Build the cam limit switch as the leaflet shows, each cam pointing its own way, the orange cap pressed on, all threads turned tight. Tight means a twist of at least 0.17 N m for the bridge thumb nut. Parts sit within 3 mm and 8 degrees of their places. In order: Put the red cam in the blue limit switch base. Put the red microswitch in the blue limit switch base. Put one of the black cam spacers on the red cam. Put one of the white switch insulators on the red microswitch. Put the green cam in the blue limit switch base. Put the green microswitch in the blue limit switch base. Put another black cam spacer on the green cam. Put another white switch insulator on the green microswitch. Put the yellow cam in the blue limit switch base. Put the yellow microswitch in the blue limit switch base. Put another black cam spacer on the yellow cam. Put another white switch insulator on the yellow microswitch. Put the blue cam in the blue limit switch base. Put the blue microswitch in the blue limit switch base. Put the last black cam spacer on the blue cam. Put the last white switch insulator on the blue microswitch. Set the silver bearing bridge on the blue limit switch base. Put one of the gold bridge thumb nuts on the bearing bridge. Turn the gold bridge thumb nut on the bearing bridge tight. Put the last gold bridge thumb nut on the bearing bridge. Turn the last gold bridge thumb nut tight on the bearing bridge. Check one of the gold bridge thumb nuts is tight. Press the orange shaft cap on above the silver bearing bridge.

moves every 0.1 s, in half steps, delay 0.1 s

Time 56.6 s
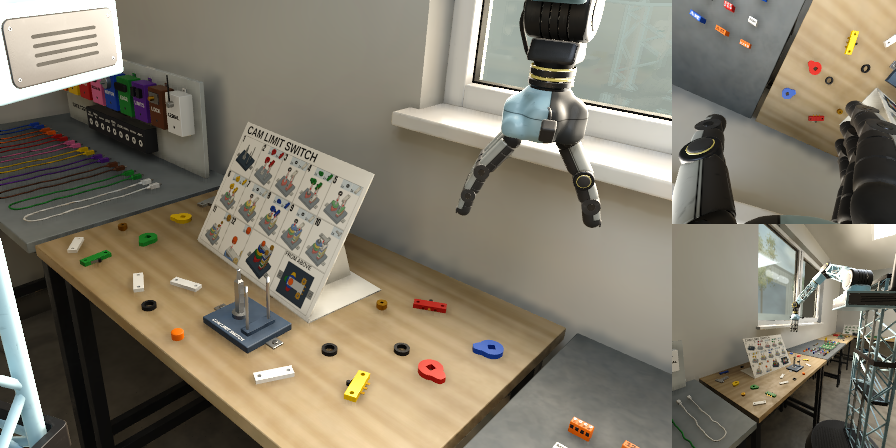C526 R576585452500600500405500532152t500408676i530590678m500590678r470590678e522434389

hold
Ri500503499r500503499
Ri500513494r500513494
Ri500520490r500520490
Ri500527483r500527483
Ri500521485r500521485
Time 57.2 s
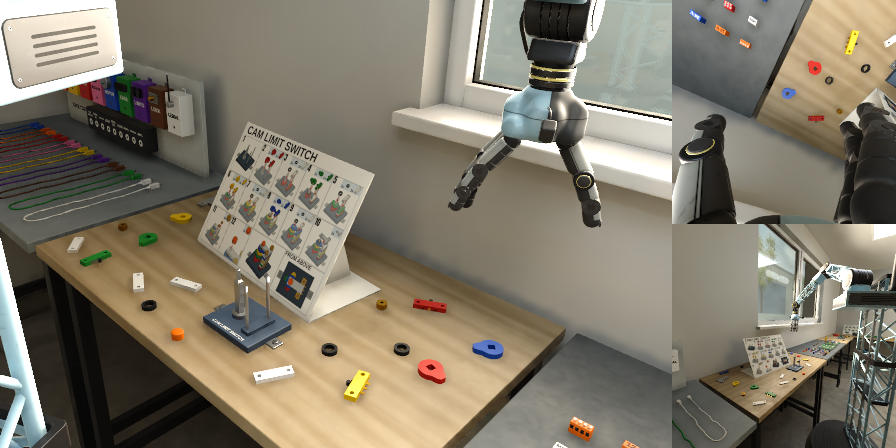C526 R576585452500600500405500532152t500407676i530610668m500590678r470610668e522434389

Ri500513489r500513489
Ri500507494r500507494
hold
hold
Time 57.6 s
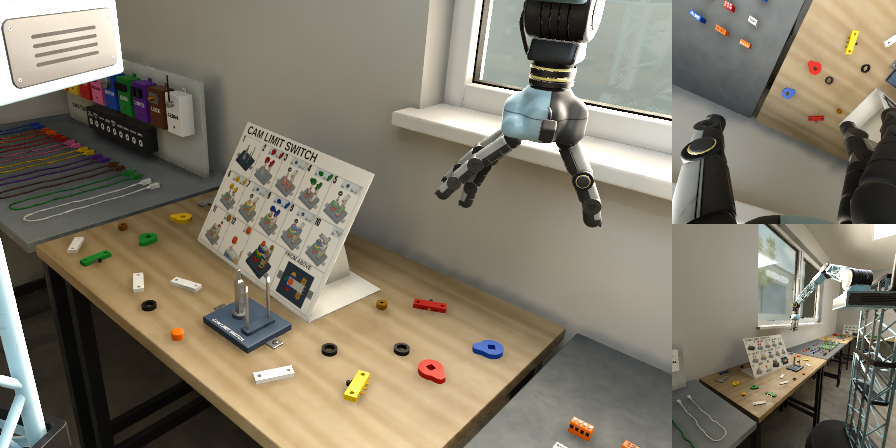C526 R576585452500600500405500532152t500407676i530625657m500590678r470625657e522434389

R493496498t500504500m500497500
R482490494t500507500m500493500
R466482486t500510500m500490500
R451474481t500510499m500490499
R441468478t500509499m500490499
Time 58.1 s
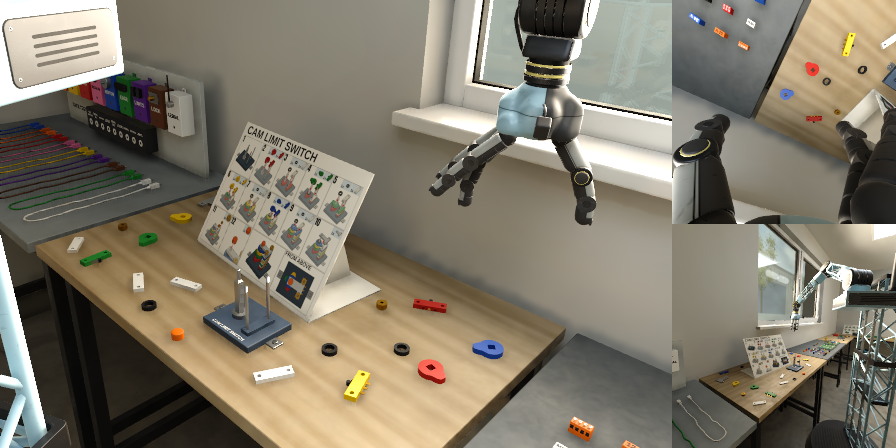C526 R572583450500600500405500532141t500416676i530625657m500581679r470625657e519429388

R438466478t500508500m500490500
R438466478t500507500m500490500
R438468478t500506500m500490500
R440468477t500507500m500489500
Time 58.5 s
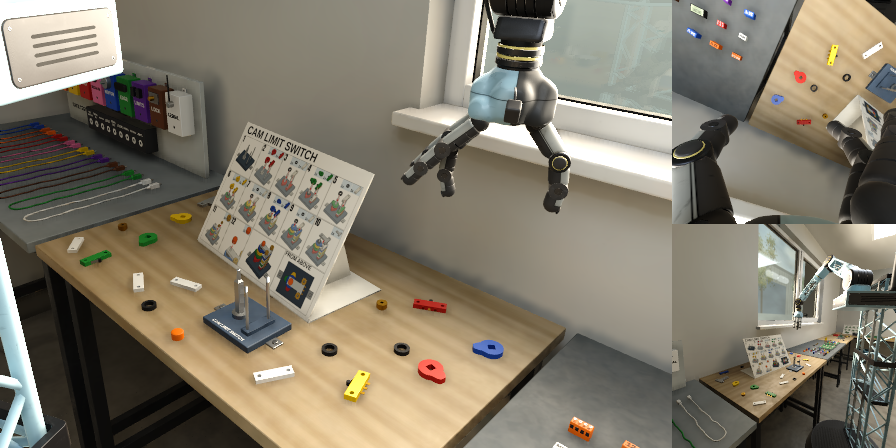C526 R560576446501600500405501532119t500426676i530625657m500568678r470625657e512417385

R438468478t500507500m500489500
R438466478t500508499m500489500
R438466478t500509500m500489500
R440468477t500509500m500489497
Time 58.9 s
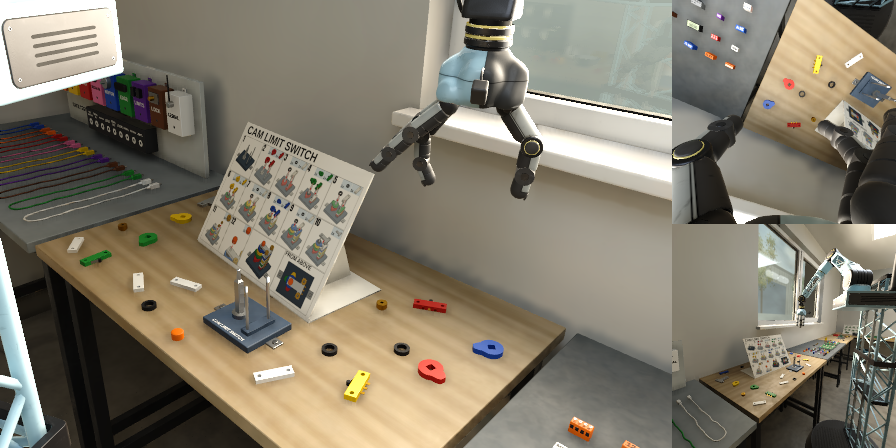C526 R547570441501600500405501532097t500434676i530625657m500554678r470625657e504407383

R440470477t500509500m500488492
R451474481t500509500m500489488
R463480486t500509500m500490486
R478488492t500509499m500496492
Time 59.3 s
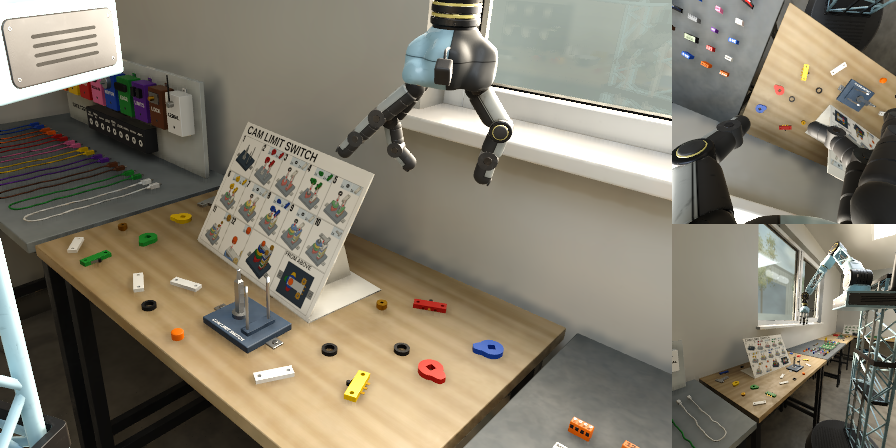C526 R537564436501600500405501532071t500444676i530625657m500539668r470625657e497399381

Rt500510495m500496495
Rt500511490m500498498
Rt500511485
Rt500510487m500500499
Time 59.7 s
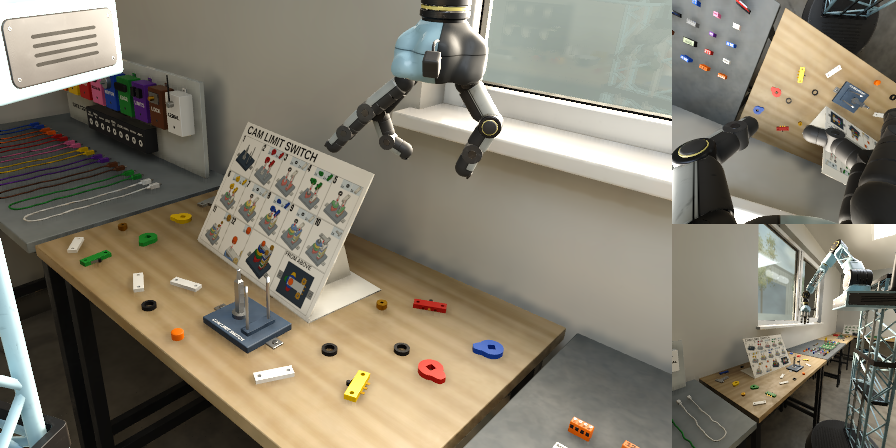C526 R535563436500600500405500532053t500457669i530625657m500534661r470625657e496399381

Rt500508497i500497503m500491497r500497503
Rt500497502i500500501m500500499r500500501
Rt500498498m500502500
R502502499499498498500t500501498m500501500
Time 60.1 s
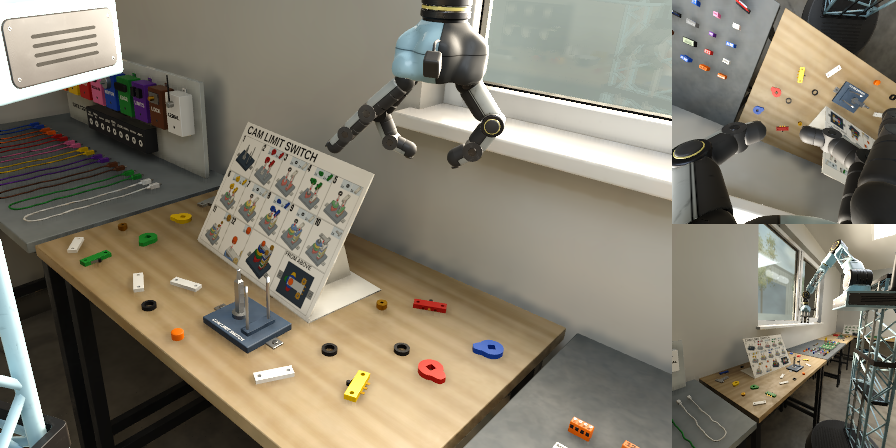C526 R535563436500600500405500532043t500464662i530624657m500530659r470624657e496399381

R503502497t500505499i500497503m500490497r500497503
R505502496497496497500t500500499i500501499m500501501r500501499
R506504495496492495500t500499499
R509506495496490495500t500499498e503502507
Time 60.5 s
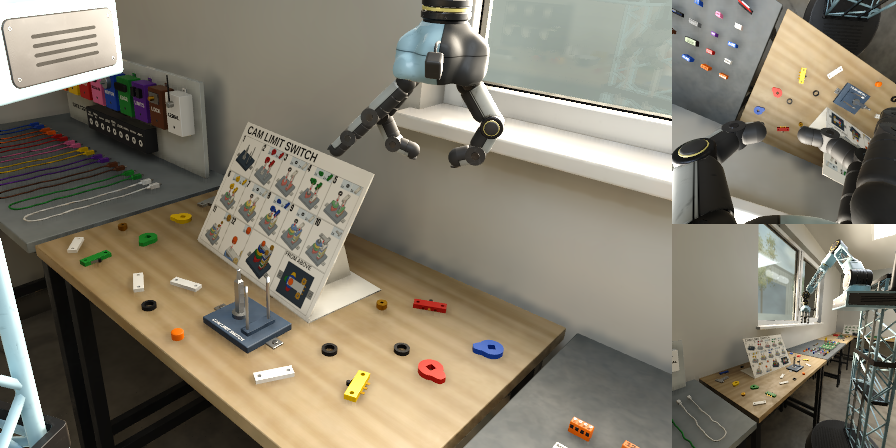C526 R536563435502600499404502529040t500465659i530623658m500529659r470623658e496399383

R511506494495488494500e502502506
R515506493494488492500e502500512
R515506493494486489500e499498518
R516506495494484489500e501498520
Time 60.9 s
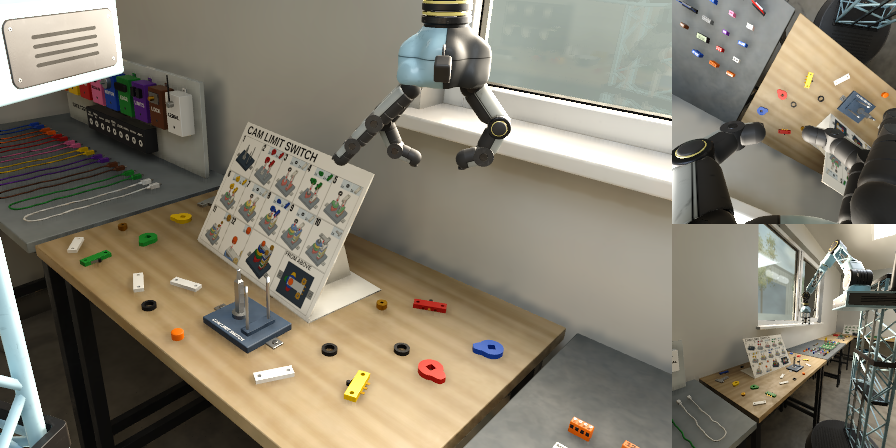C526 R538565434505600496403506522044t500465658i530625657m500533660r470625657e497399384

R518506493492480491500
R522506492491478489500
R523506497493478488500
R522504498493476488500
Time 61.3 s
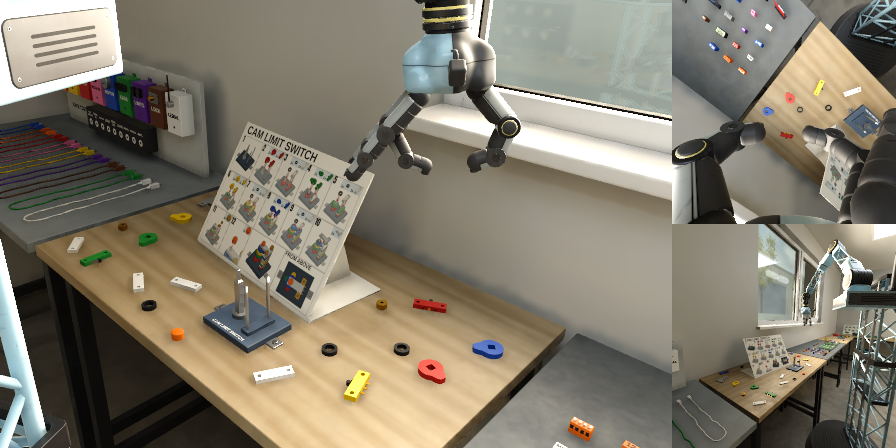C526 R543566433514599492401515507044t500465658i530625657m500533660r470625657e497399389

R521504501493474488500
R524504501491472486500
R525504506492470486500
R525500508491468486500
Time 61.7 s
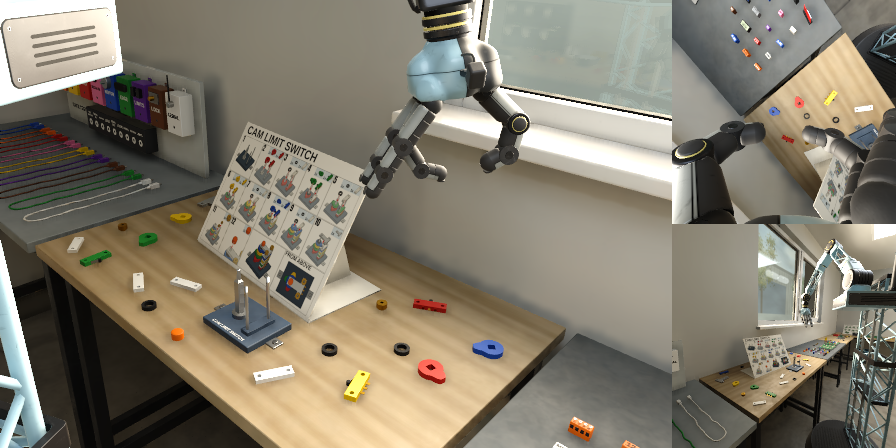C526 R548567433524597491404523488044t500465658i530625657m500533660r470625657e497398396

R523498512493468488500
R524498517493466488500e497498531
R523498522494464489500e495498535
R523496528494462489500e492496535
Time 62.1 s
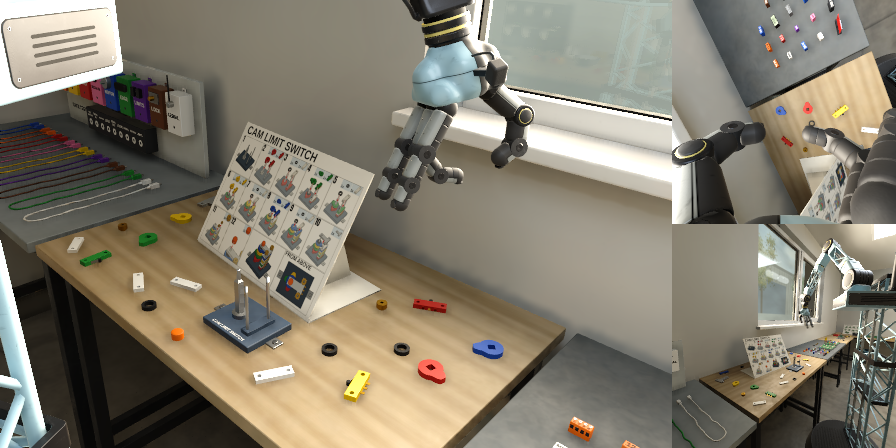C526 R553567436534594493411530464044t500465658i530625657m500533660r470625657e496398402

R518494532495460491500e492494532
R515492534497458493500e491494530
R512492537498458494500e490494529
R509494539499456496500e489494527
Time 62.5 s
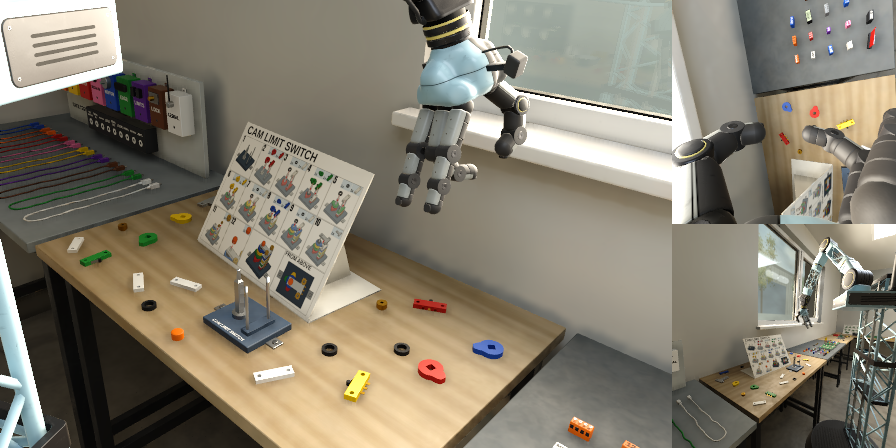C526 R556566442540592501427533440044t500465658i530625657m500533660r470625657e494397408

R503492539497456497500e487494526
R497492538497456500500e488494523
R493492536496456501500e488494523
R490494532494454502500e488492523
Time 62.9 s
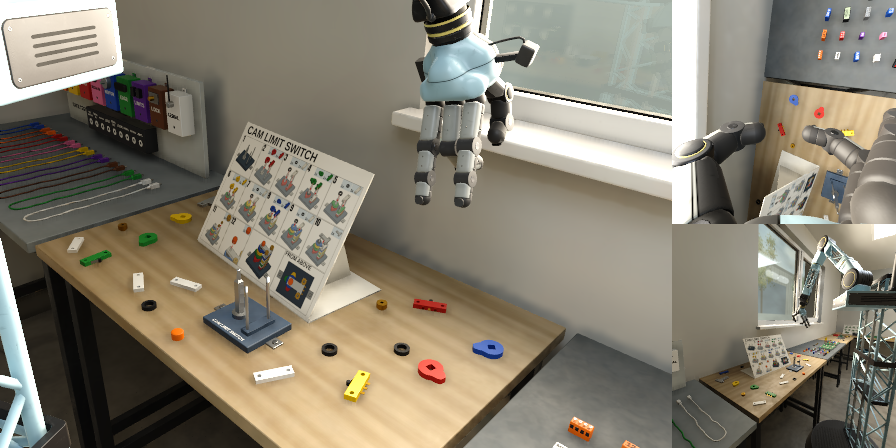C526 R557564450539591512449532420044t500465658i530625657m500533660r470625657e491395414

R487492528493454503500e486492521
R483492524492456506500e487492518
R482490519491456508500e485492517
R480490514491456508500e484492515
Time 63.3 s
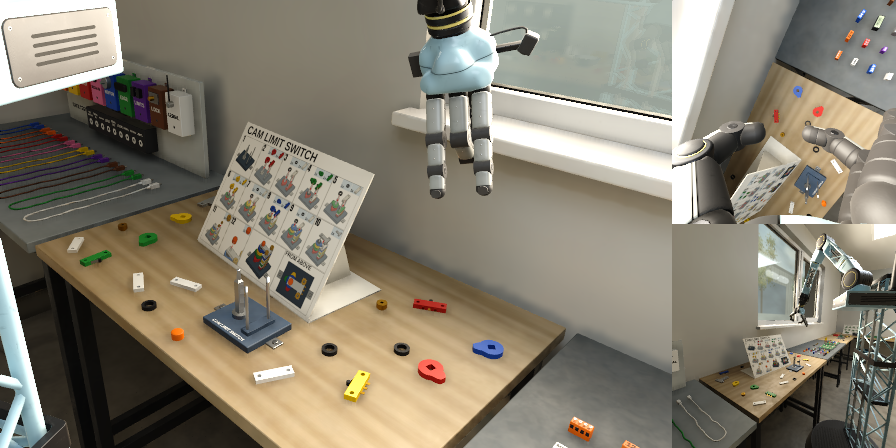C526 R554563456532593518476526407044t500465658i530625657m500533660r470625657e488394418

R479488506488454510500e483490517
R478486502488454510500
R480482498486458511500
R484482493486460511500
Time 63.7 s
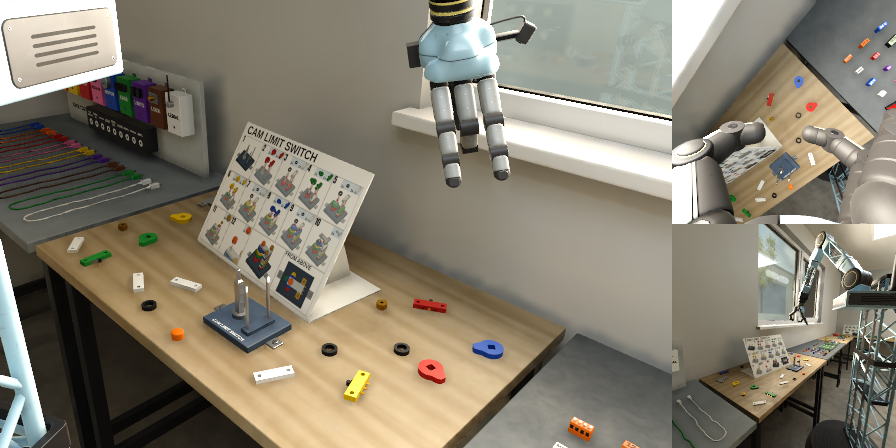C526 R549561457521596518505518402044t500465658i530625657m500533660r470625657e485392420

R486480489485460510500e485490510
R486480483485464510500e487492503
R489478480485468510500
R491480479488472510500
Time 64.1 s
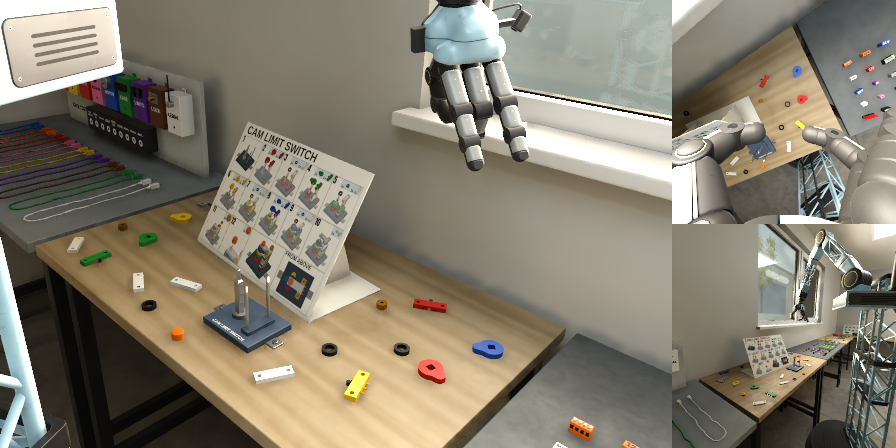C526 R546557454510599512530509405044t500465658i530625657m500533660r470625657e482390422

R492480483488476510500
R495482481488480507500
R496482483489482506500
R496486485491484505500
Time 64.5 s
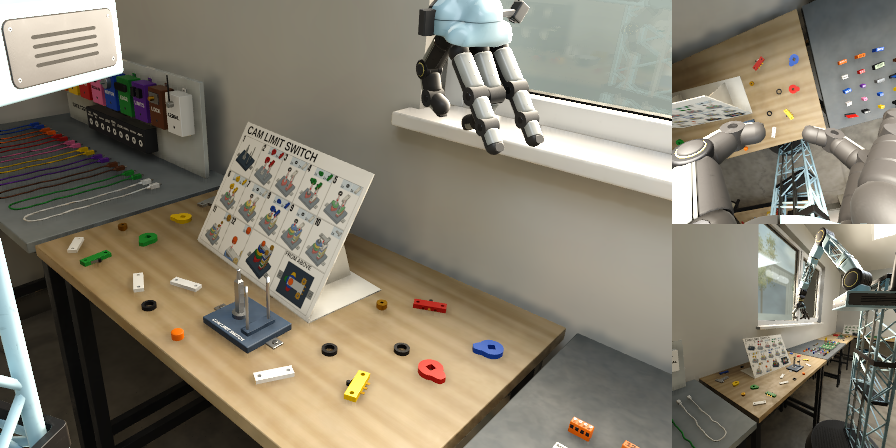C526 R545553450503600505545503411044t500465658i530625657m500533660r470625657e480389423

R497488487494488505500
R500492490495492504500
R501494492497494503500
hold
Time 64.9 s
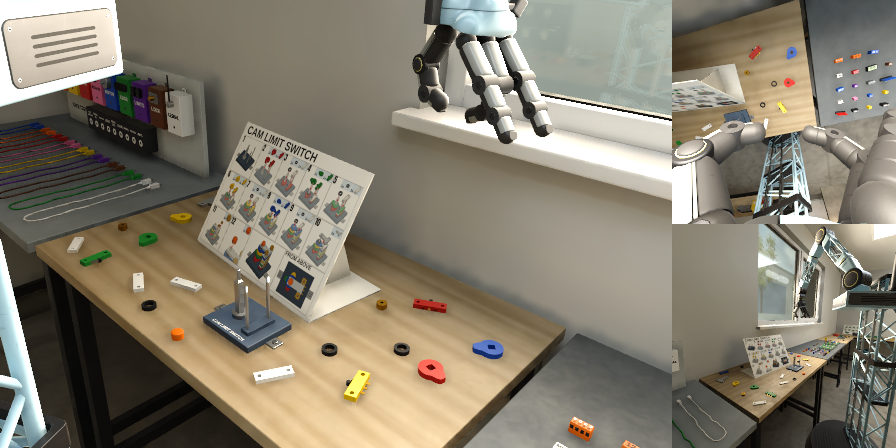C526 R544551448500600501552501414044t500465658i530625657m500533660r470625657e479388423

hold
hold
hold
R500500497 B500500501
B500500503
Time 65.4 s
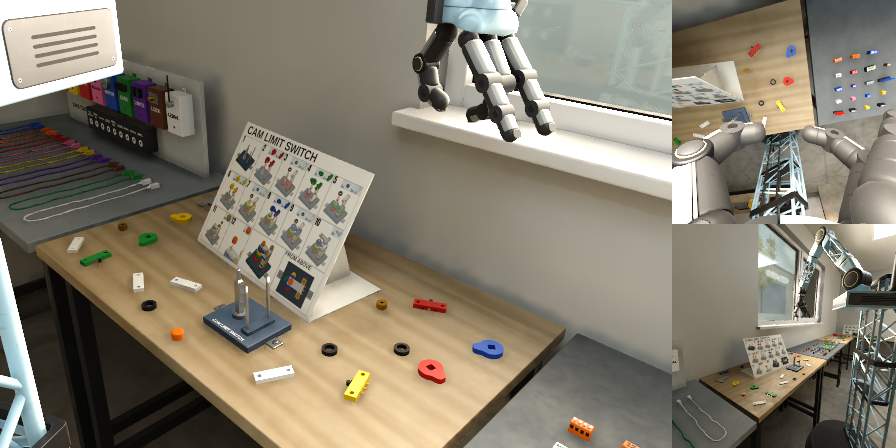C526 R544550447500600500553500415044t500465658i530625657m500533660r470625657e479388423

R500500497500502500500 B500500504
R502500496 B500500506
R503500495 B500500507
R505500491500502500500 B499500509
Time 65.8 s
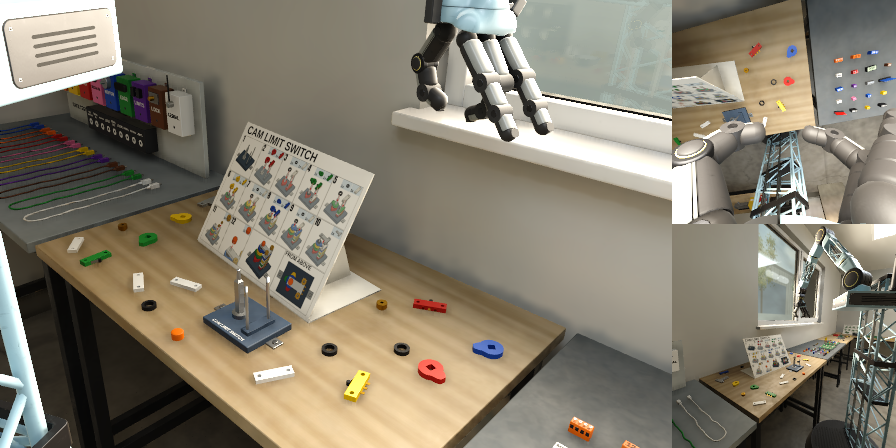C526 R544550448500600500553500415044t500465658i530625657m500533660r470625657e479388424

R506500488 B499500509
R506500485500504500500 B499500511
R508498484500504500500 B500500512
R510500483500504500500 B500500513
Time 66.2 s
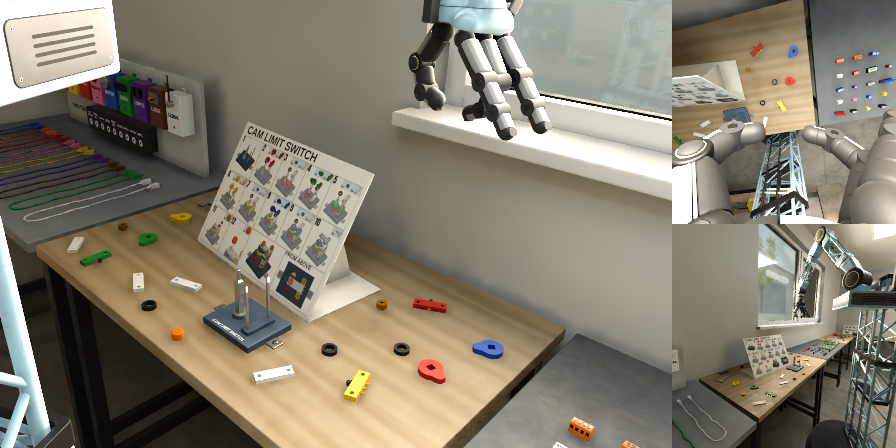C526 R543550449500600501554501416044t500465658i530625657m500533660r470625657e478388424

R512500479499504498500 B499500514
R511500475500506500500 B499500516
R513498474500506500500 B499500517
R515500473500506500500 B499500518
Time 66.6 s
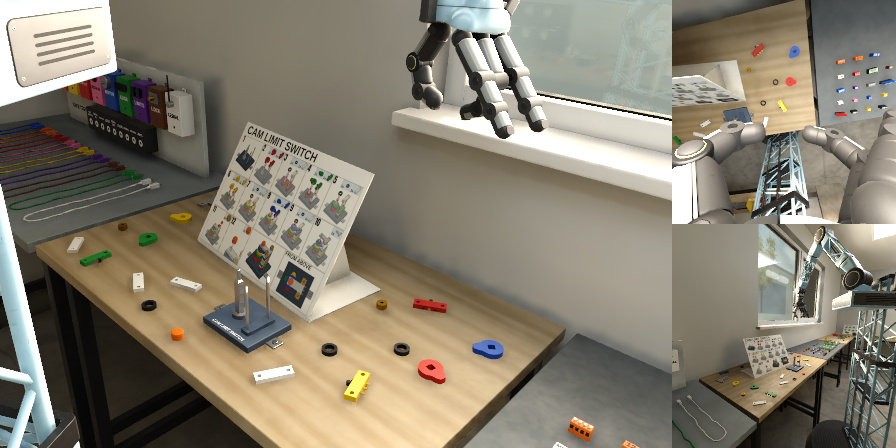C526 R542550450500600501554500416044t500465658i530625657m500533660r470625657e477388425

R517500472500506500500 B499500519
R517500467500508500500e511502481 B499500520
R517498463500508500500e512500481 B499500521
R517500463500508500500e511502484 B499500522
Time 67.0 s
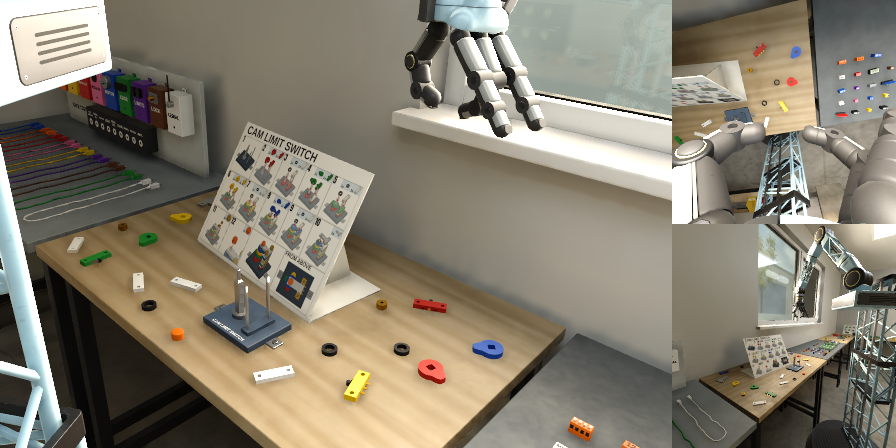C526 R542550451500600500555500416044t500465658i530625657m500533660r470625657e476389426

R520500463500508500500e510502485 B499500523
R521500460499508498500e509504483 B499500523
R522498458499508498500 B499500524
R521498455500508500500 B499500524
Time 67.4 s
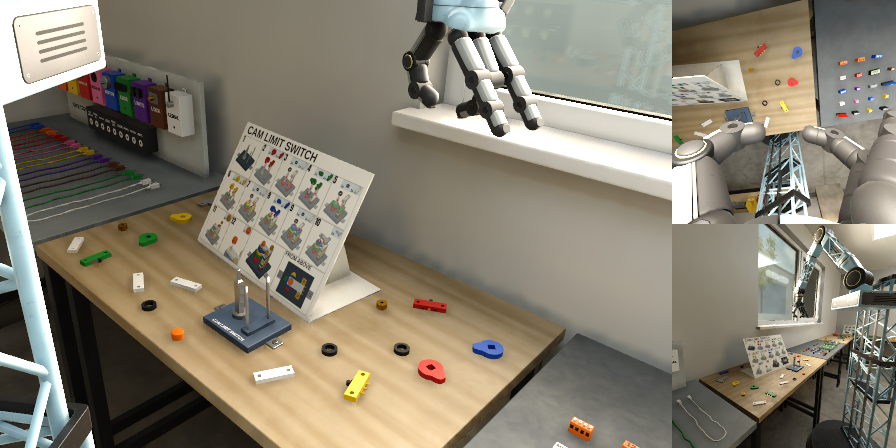C526 R542550452500600500555500417044t500465658i530625657m500533660r470625657e475389427

R523500457500510500500 B499500525
R524502455498510501500 B499500526
R525500455498510501500 B499500527
R523498454500510500500 B498500527
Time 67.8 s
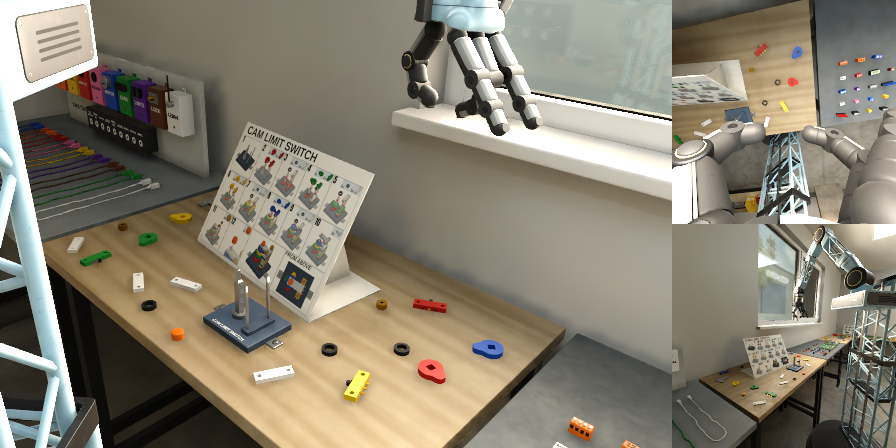C526 R541551453500600500556500417044t500465658i530625657m500533660r470625657e474390428

R525498450500510500500 B498500526
R527500448500510500500 B499500527
R528500449500510500500 B499500527
R525502453500510500500 B499500527
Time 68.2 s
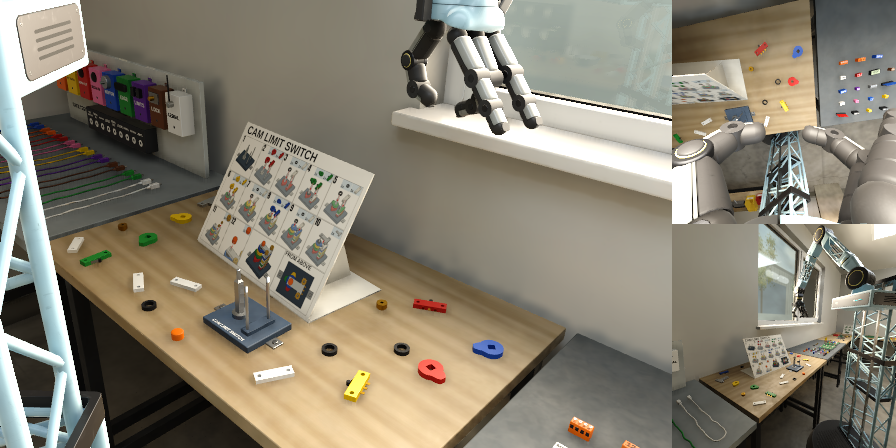C526 R541550453500600500556500417044t500465658i530625657m500533660r470625657e473390429

R525500449499512498500 B498500527
R525500448499512498500e515502474 B499500527
R525500451500512500500e517502474 B499500527
R525500449500510500500 B499500527
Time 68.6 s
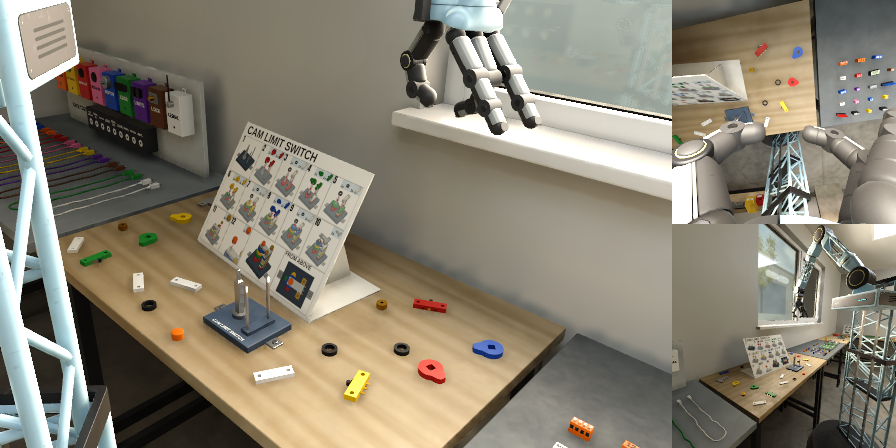C526 R541550453500600500556500417044t500465658i530625657m500533660r470625657e472391429

R527500452500510500500 B498500527
R525498449500510500500 B498500526
R526498449500510500500 B499500525
R527500450500510500500 B499500525
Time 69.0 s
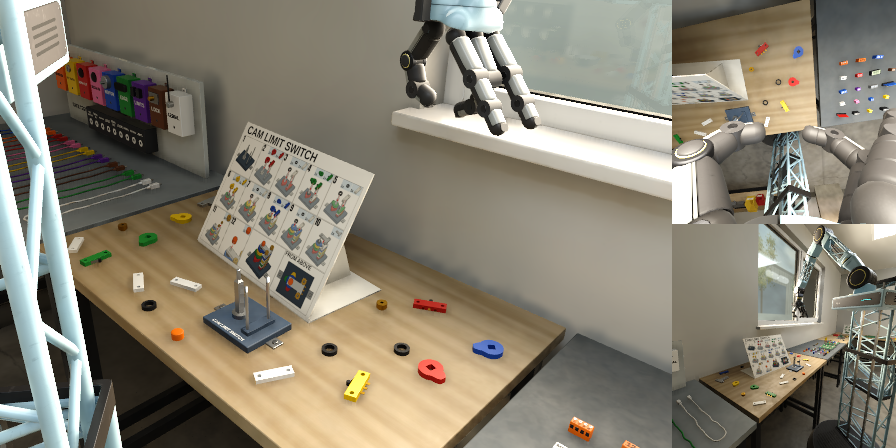C526 R541550453500600500556500417044t500465658i530625657m500533660r470625657e471391429

R526500453500510500500 B499500525
R525500453500510500500 B499500524
R523498452500510500500 B499500523
R522500455500510500500 B499500522
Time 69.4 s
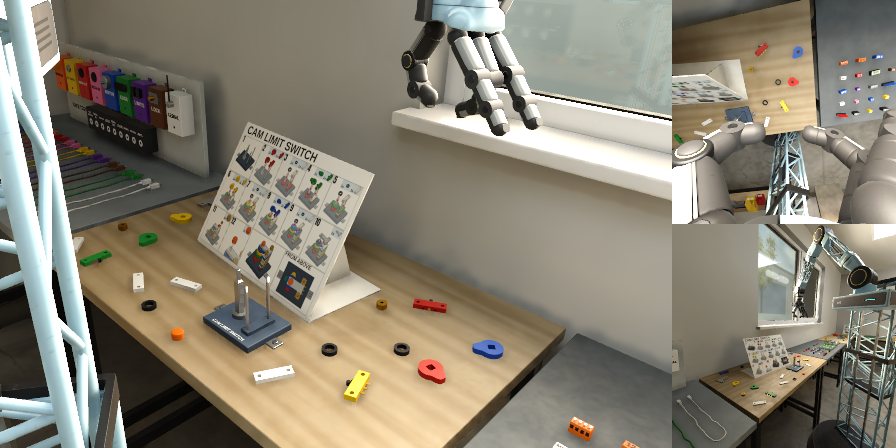C526 R541550452500600500556501417044t500465658i530625657m500533660r470625657e471392430

R523500457500510498500 B499500521
R522500458498510498500 B499500520
R521500458498508500500e513502481 B499500520
R519500461500508500500 B499500519
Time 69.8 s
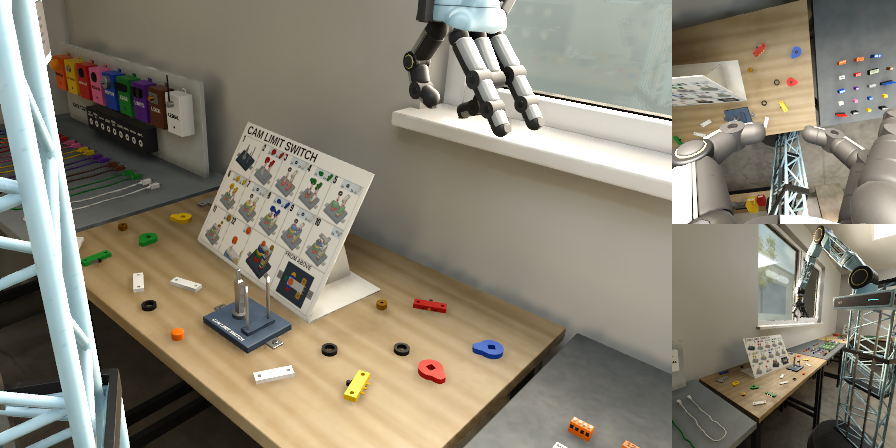C526 R542550452500600500555500417044t500465658i530625657m500533660r470625657e470393430

R520500463500508500500 B499500518
R519498465500508500500 B499500516
R517500468500508500500 B499500515
R515500468500506500500 B500500514
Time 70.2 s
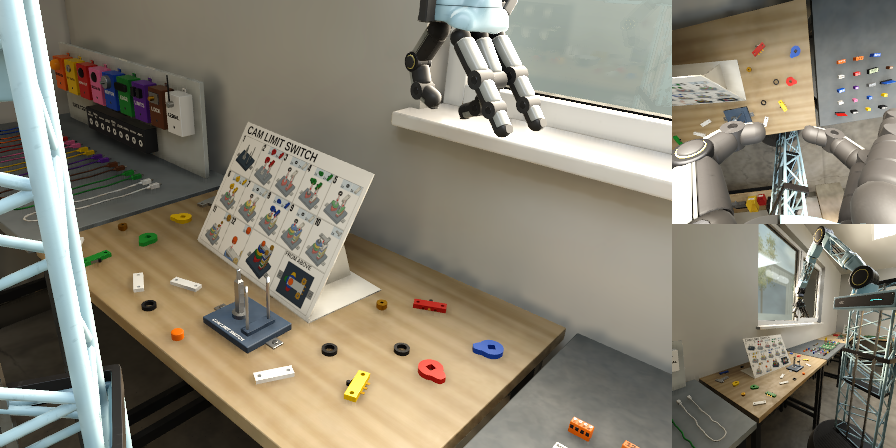C526 R542550451500600500554500416044t500465658i530625657m500533660r470625657e470393430

R514500470500506500500 B500500513
R514500472500506500500 B499500511
R512500476500506500500 B499500510
R513500474500504500500 B499500509
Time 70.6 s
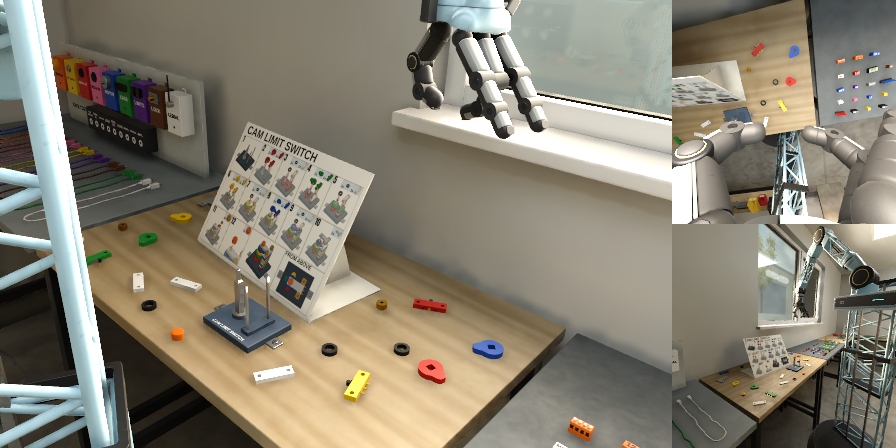C526 R543551450500600500553500415044t500465658i530625657m500533660r470625657e470393430

R511500478500504500500 B500500508
R507500482 B500500506
R507498486500504500500 B500500505
R505498488 B500500503
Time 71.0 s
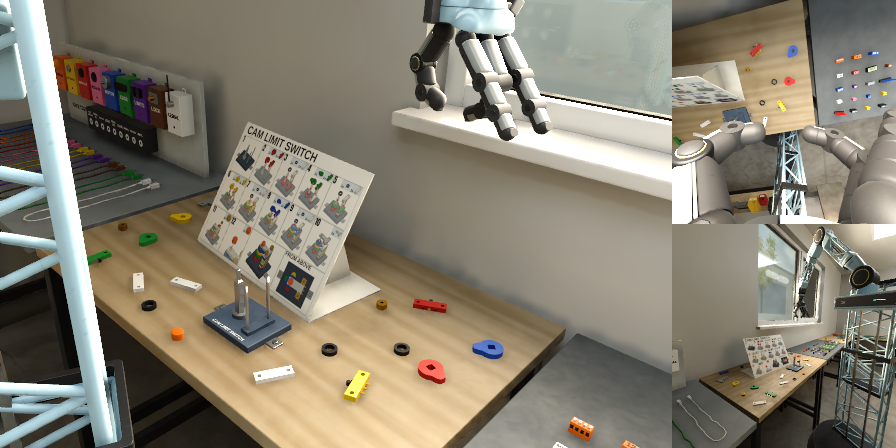C526 R544550448500600500553500415044t500465658i530625657m500533660r470625657e470393429

R505500488 B500500502
R504500490500502500500
R502500494
R502500494
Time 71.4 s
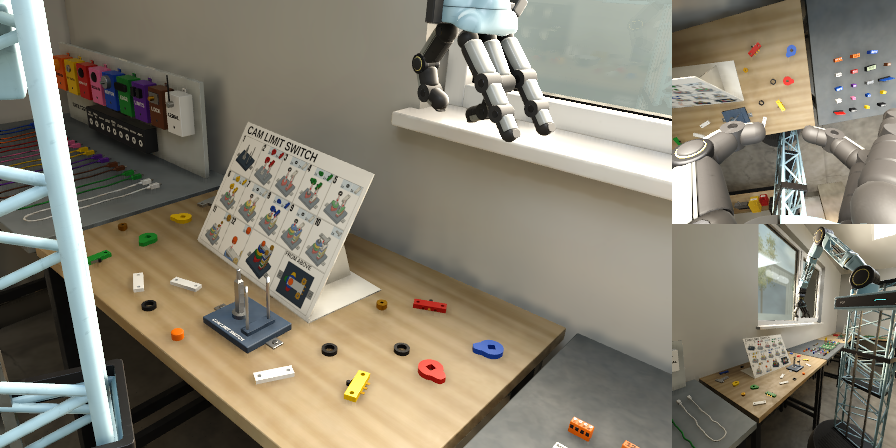C526 R544550447500600500552500415044t500465658i530625657m500533660r470625657e470394429

hold
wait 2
R500500500
R500504500
R500512500e500512500
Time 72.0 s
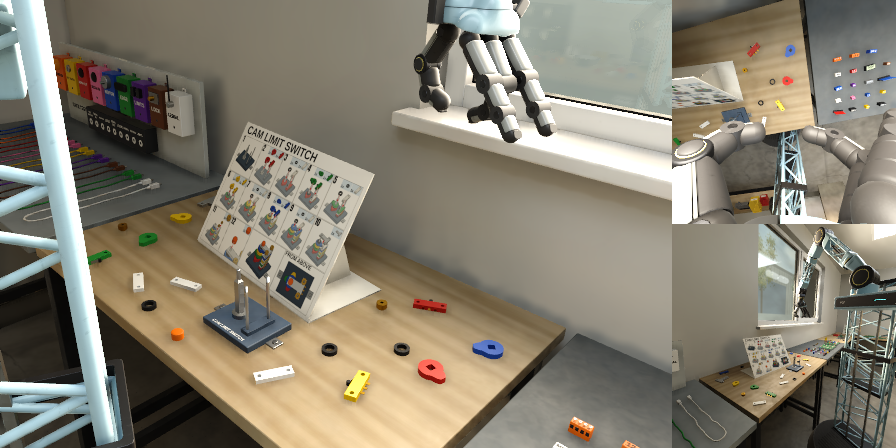C526 R545551447500600500552500415044t500465658i530625657m500533660r470625657e471394429

R498522500e498522500
R498530500e498532498
R500534500e498536500
R500542500e500542500
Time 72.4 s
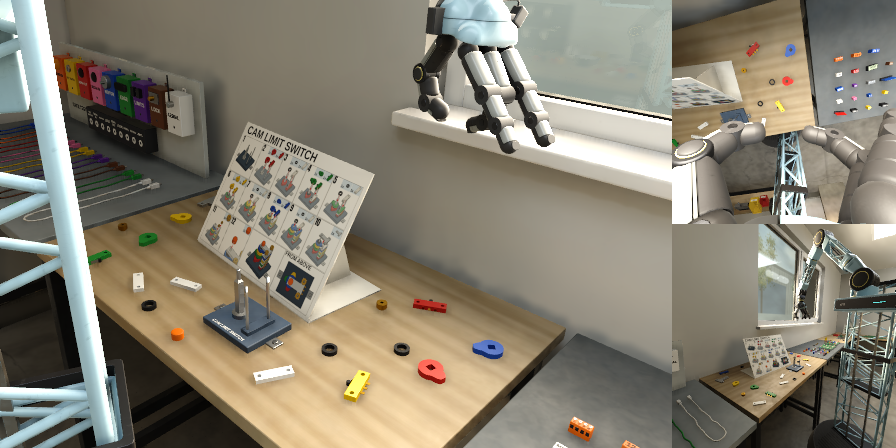C526 R544555447500600500552500415044t500465658i530625657m500533660r470625657e471400429

R500548500e502546502
R500556500e506550502
R500552498e504550502
R500550500e502548500
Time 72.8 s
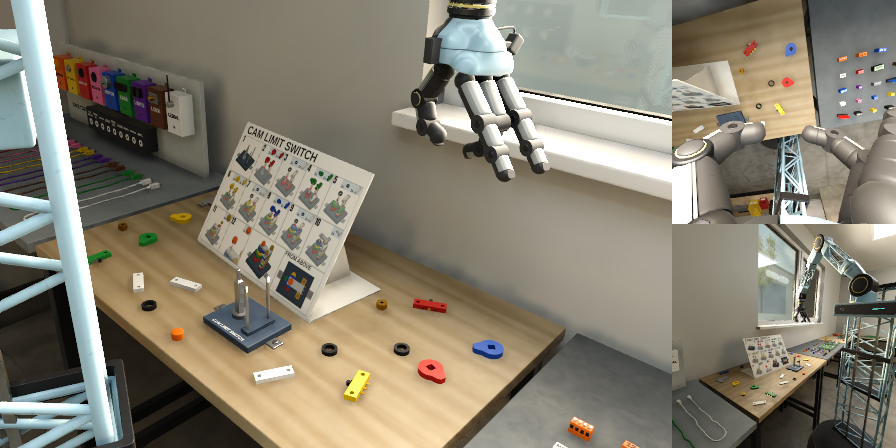C526 R544566447500600500552500415044t500465658i530625657m500533660r470625657e472409429

R500544500e498544498
R498544500e498544500
R498544500e498544500
R500544500e500546500
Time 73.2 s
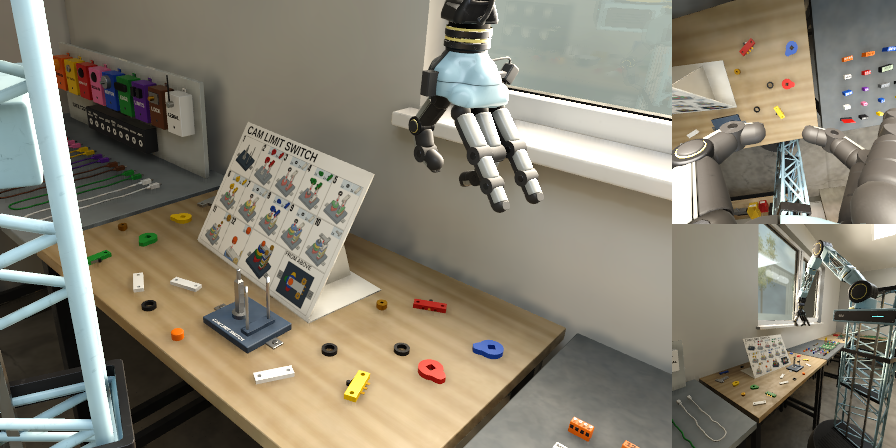C526 R544575447500600500552500415044t500465658i530625657m500533660r470625657e471418429

R500546500e500546500
R500544498e500546500
R498546500e500546500
R500544500e500544500
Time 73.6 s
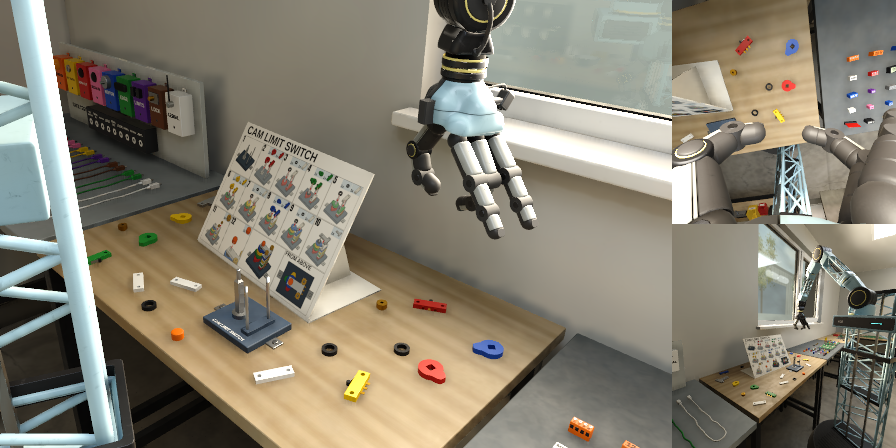C526 R545584446500600500552500415044t500465658i530625657m500533660r470625657e471428429

R500544500e500544500
R500542500e498542500
R498544500e500544500
R500540500e498542498
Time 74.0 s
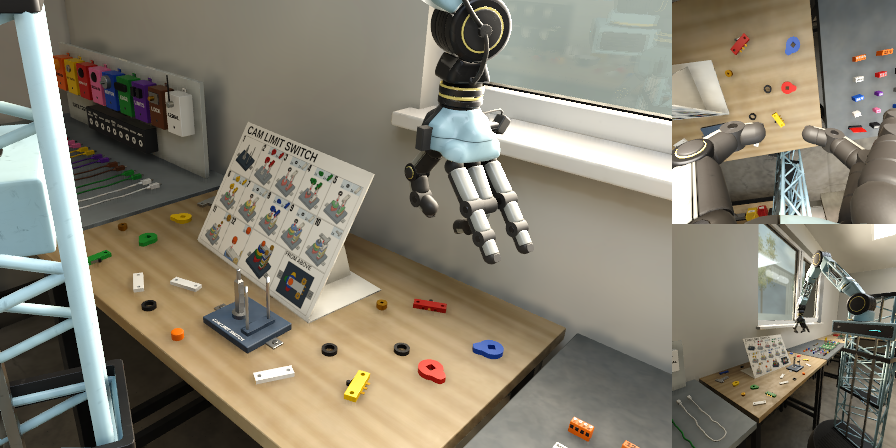C526 R544593447500600500552500415044t500465658i530625657m500533660r470625657e471437429

R500544500e500544500
R500544500e500544500
R498544500e500544500
R500544500e500544500
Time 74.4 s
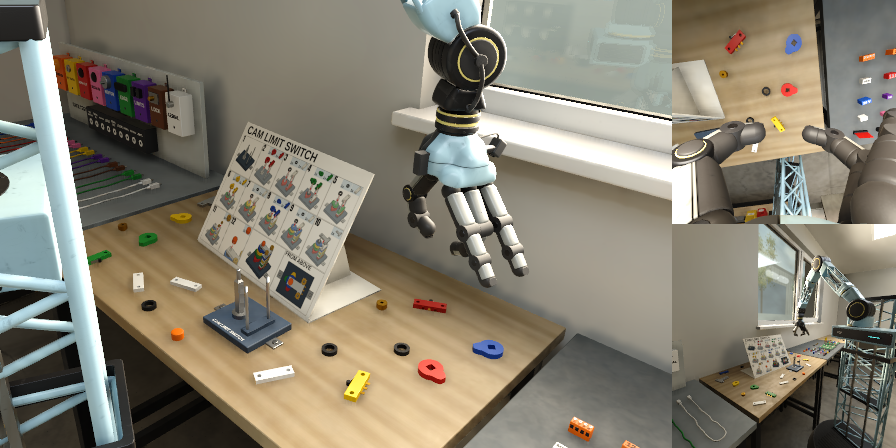C526 R544602447500600500552500415044t500465658i530625657m500533660r470625657e472445429

R500542500e500544500
R500544500e500544500
R500542500e498544500
R498546498e500546500
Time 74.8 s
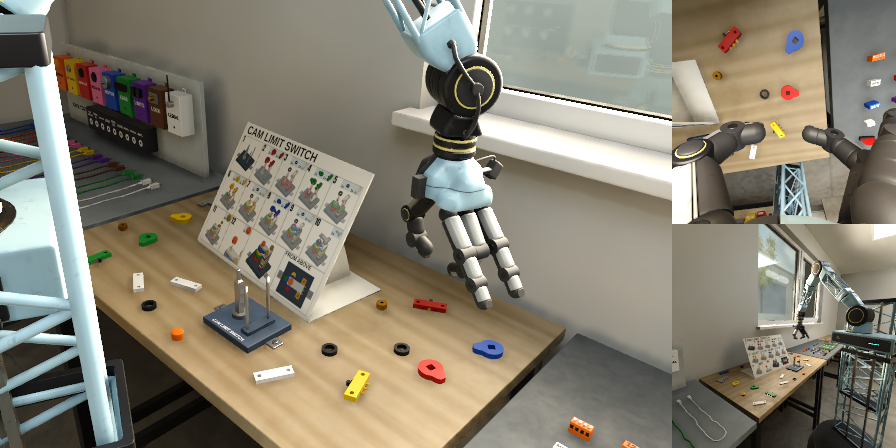C526 R544611447500600500552500415044t500465658i530625657m500533660r470625657e472454429

R500546500e500546500
R500544500e500546500
R500544500e500546500
R500544500e500544500
